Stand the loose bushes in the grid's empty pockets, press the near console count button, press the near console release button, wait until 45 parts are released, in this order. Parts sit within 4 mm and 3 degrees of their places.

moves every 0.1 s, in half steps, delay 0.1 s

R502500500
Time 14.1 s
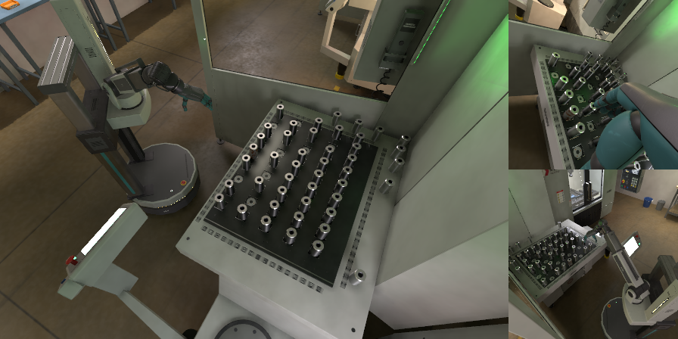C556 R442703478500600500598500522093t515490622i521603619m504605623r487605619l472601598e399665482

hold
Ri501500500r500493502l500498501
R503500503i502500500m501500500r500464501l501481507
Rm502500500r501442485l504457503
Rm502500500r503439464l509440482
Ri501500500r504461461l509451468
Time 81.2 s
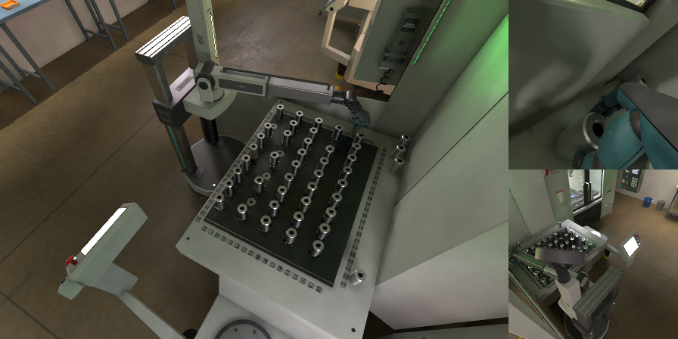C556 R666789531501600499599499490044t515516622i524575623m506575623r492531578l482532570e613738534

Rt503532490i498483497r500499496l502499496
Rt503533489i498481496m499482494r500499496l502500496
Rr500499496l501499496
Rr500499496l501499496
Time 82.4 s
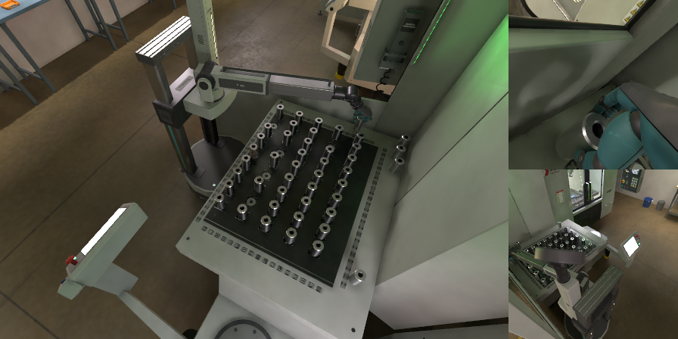C556 R666779531501600500599498490040t515518622i524574623m505573623r492528566l484531557e612729534

R451408472500506500500r500501497
R424438457500508500500
R408466448500510500500
R402480444500510500500
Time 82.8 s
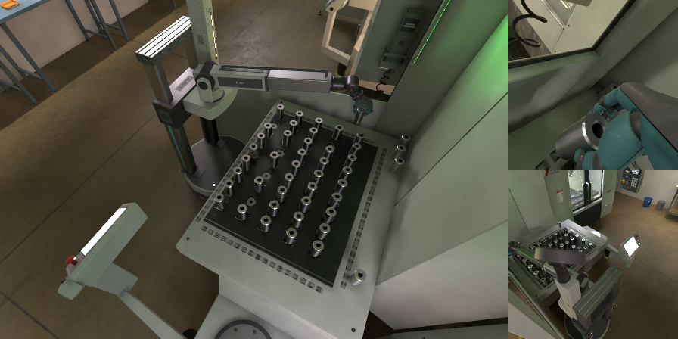C556 R657761526502600499599498487040t515518622i524574623m505573623r492529564l483531557e603714531

R402490444501510502500
R404494447501510502500
R402494444500512500500
R402494444500510500500
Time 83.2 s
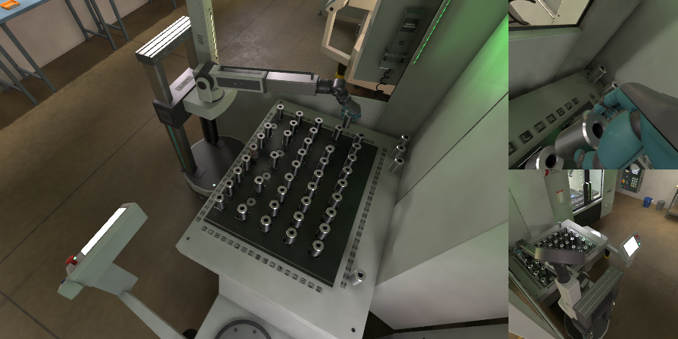C556 R637760514501600500598499479040t515518622i524574623m505573622r492529564l483531557e584713523

R402494444500510502500
R402492444500510502500
R402492444500510502500
R404492445500510502500
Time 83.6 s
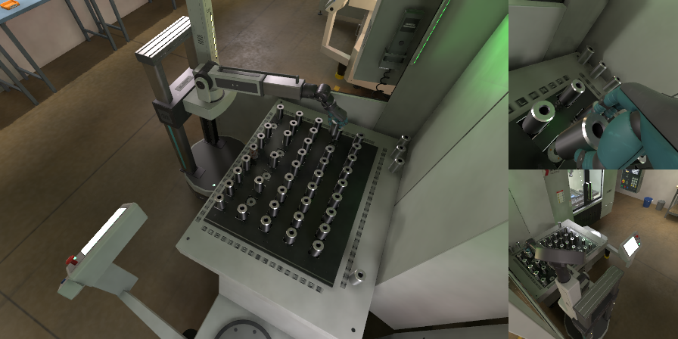C556 R616760502502600499596498471040t515518622i524573623m505573622r492529564l483531557e564713516

R404492445500512502500
R404494445500512500500
R402494444500510500500
R402494444501510502500
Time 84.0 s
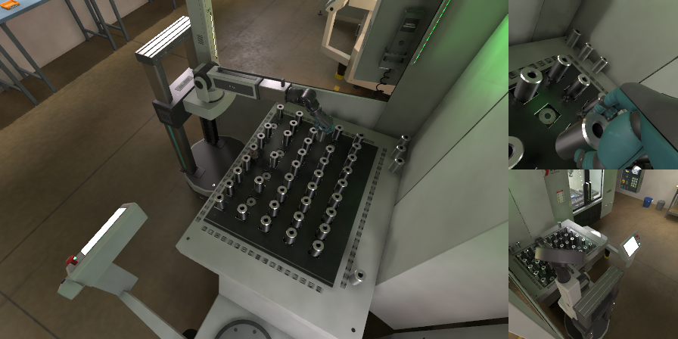C556 R596760490502600499593498464040t515518622i524573623m505573622r492529564l483531557e546714509

R402492444501510502500
R404494445500510502500
R404494447500510502500
R404494447500510502500
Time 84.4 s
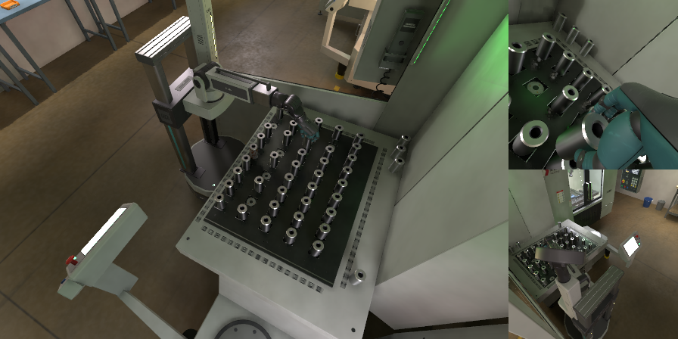C556 R575760478502600500590498457040t515518622i524573623m505573622r492529564l483531557e528714502

R404494445500510502500
R404492445500512502500
R406492445500512502500
R404494445500510502500t502534488m501484495l501500500
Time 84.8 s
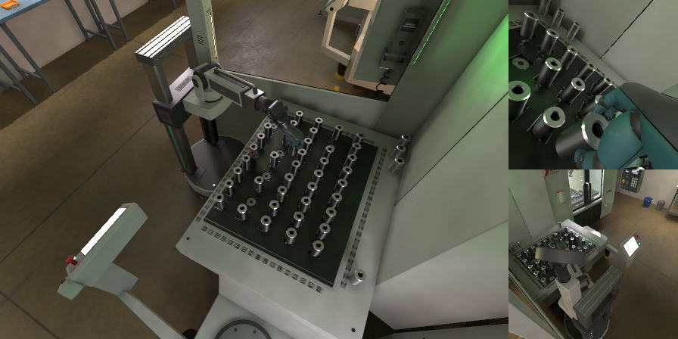C556 R555760467501600500587499450040t515518622i524573623m505573622r492529564l483531557e511714495

R404496445500510500500
R408500446500510500500
R413518449500510502500
R420538455500510502500
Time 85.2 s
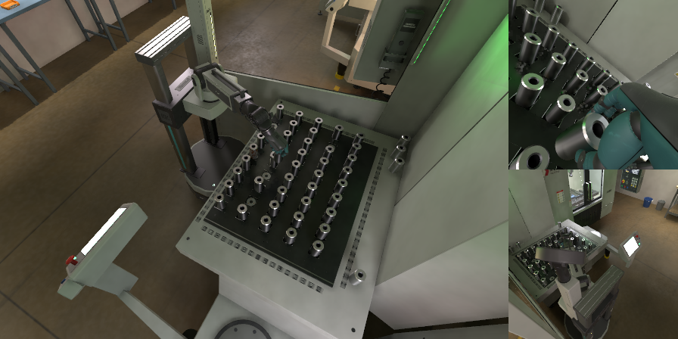C556 R535760455502600500583498444040t514518622i524573623m507573623r493529564l483531556e495715488

R447558471
R477568486
R495562497
R500544500t505533488m499482494
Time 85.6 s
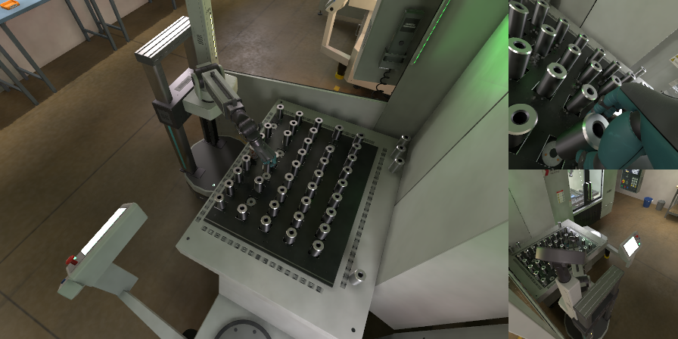C556 R523773448502600500580499440040t513518622i524573623m507573623r493529564l483531556e486725484

R502520500
hold
hold
hold
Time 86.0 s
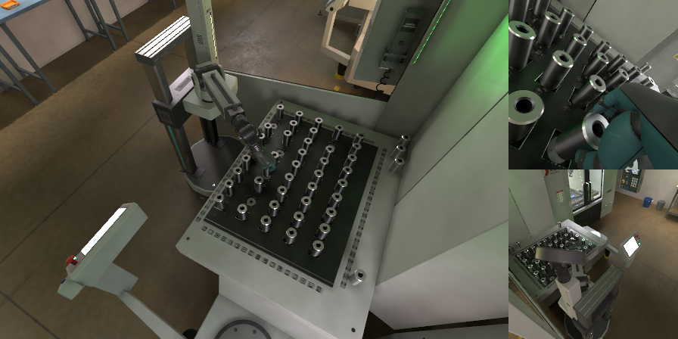C556 R523780448501600500580499440040t514518622i524573623m507573623r493529564l483531556e486730483

Rt505534488m499483494
hold
R501498502
R501506502
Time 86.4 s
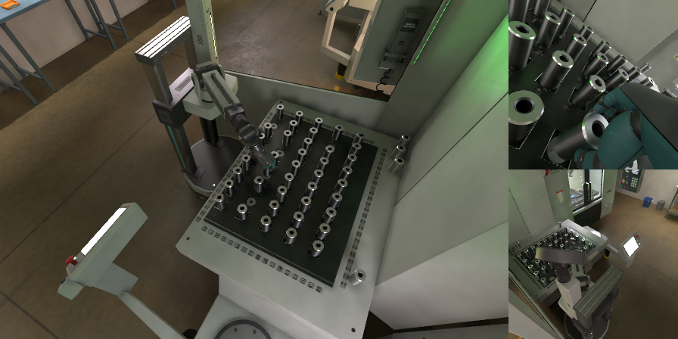C556 R523780448501600499580499440040t515518622i524573623m507573623r493529564l483531556e486730484

R500512502
R500514502
R500516502
R500514500
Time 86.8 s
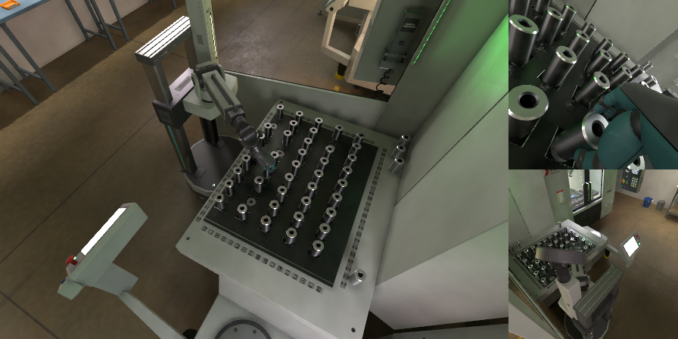C556 R522784448501600500580499440040t515518622i524573623m507573623r493529564l483531556e486733484

R500510500
R502508500
R502506500
R502500500
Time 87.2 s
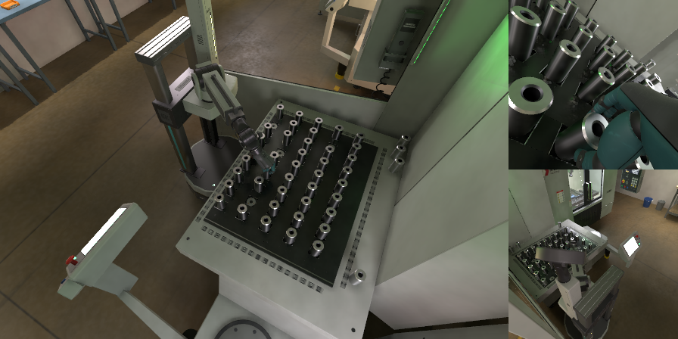C556 R523788448501600500580499440040t516518622i524573623m507573623r493529564l483531556e486736484

R500502500t502518496i499491499m500491498
R500504500t499500500i500499500m501500500r500500501
Rt500499500i500501500m500501500r500500499
Rt500499500r500500499
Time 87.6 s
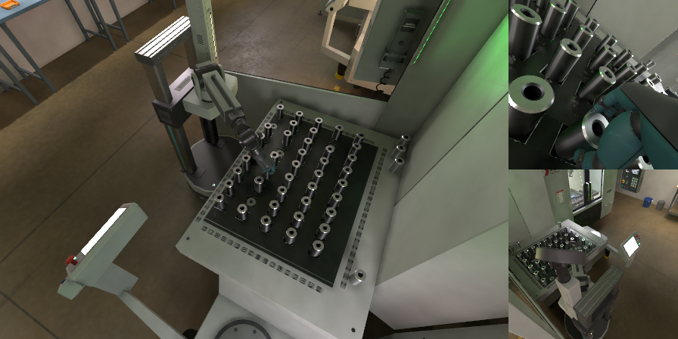C556 R523788448501600499580499440043t516516622i524575623m507574623r493529564l483531556e486737484

Rt500499500i499500500m499500500r500500499
Ri500501500m500501500
Rt500495500i500504500m500505500r500500501l500500501
Rt500494499i500509500m500509499r499501507l499500502
Rt500493499i500511500m500510499r499500506l499500507
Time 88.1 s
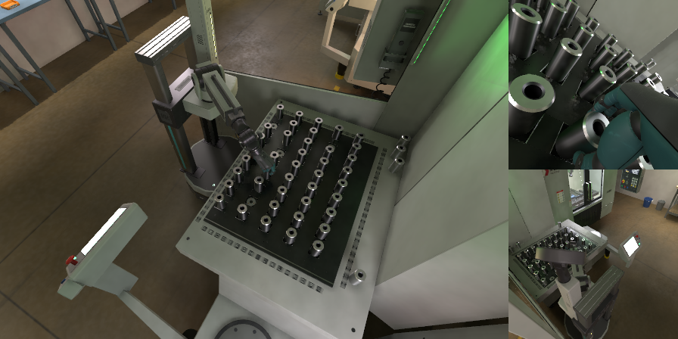C556 R522788448501600499580499440050t516513622i524578623m507578623r493529565l483531557e486737484

R501502502t500496500i500507500r499501509l500501510
Rt499499500i500502500m500503500r499502508l500501507
Rr500501503
Rr500501503l500501502
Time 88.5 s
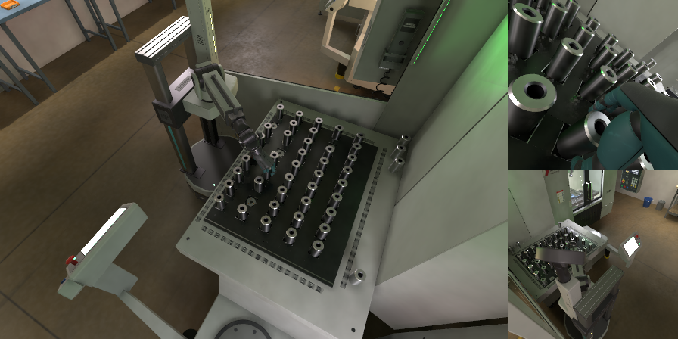C556 R522789449501600499580499440063t515508622i524587623m507586623r491530575l482532566e485738484

Rr500501502l500500505
R502496500
R502476500l500500502
R502454500l500501501
R502438499
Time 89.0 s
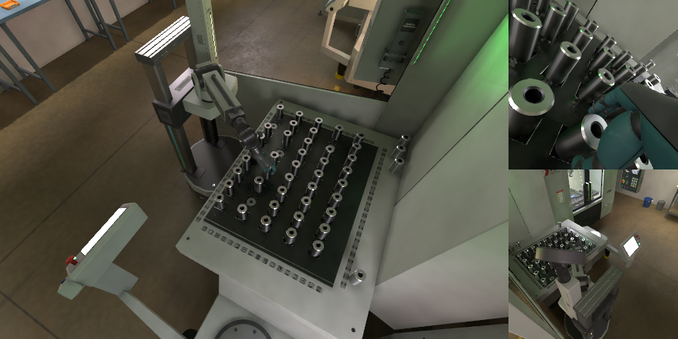C556 R522785449501600499580499440062t515509622i524586623m507586623r492532578l482532570e486736485

R502430499
R500434498l500500501
R500444500
R502466500
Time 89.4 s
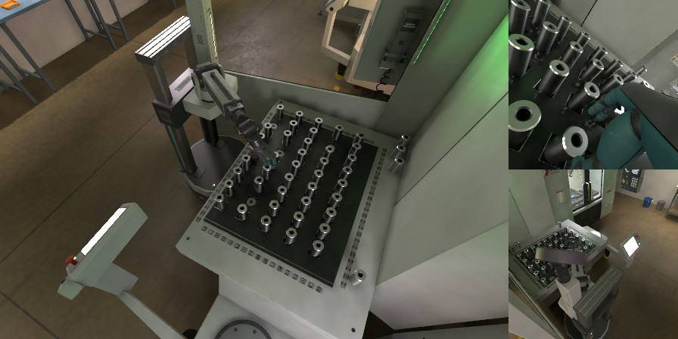C556 R522771449501600499580499440062t515509622i524586623m507586623r491532578l482532570e486725484

hold
R502500499
hold
hold
B508500505
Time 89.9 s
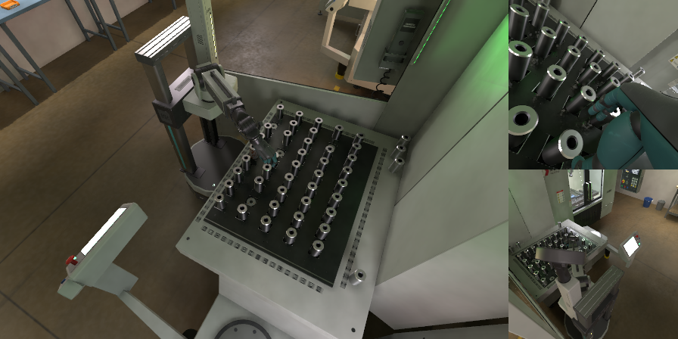C556 R523768449501600499580499440062t515509622i524586623m507586623r491532578l482532570e486721484

B521499516
B535499527
B546499535
B554499541
